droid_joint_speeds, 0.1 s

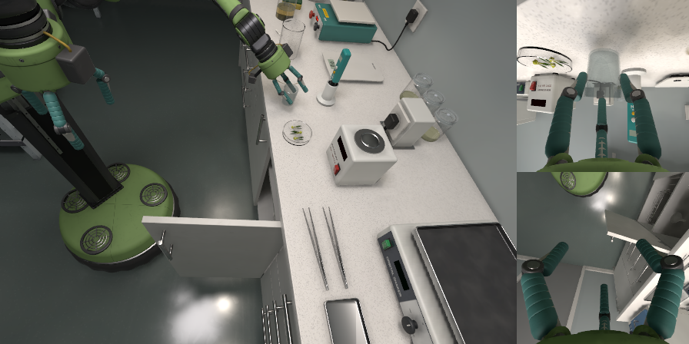R joints 120 14 -89 89 -61 98 -103, 414 3 1168, 0 0 -100, 0 100 0, 102. L joints 19 88 -29 100 50 -45 83, 528 554 973, 67 29 -69, -66 66 -36, 54. Torso joints 737. Camera 798 -64 1514, -26 48 -84, 76 63 12

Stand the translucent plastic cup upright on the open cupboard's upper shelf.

[-0.01, -0.02, -0.01, -0.04, 0.00, 0.00, -0.01, 0.00, -0.02, -0.05, -0.04, 0.85, -0.58, -0.63, 0.92, 0.49, 0.000]
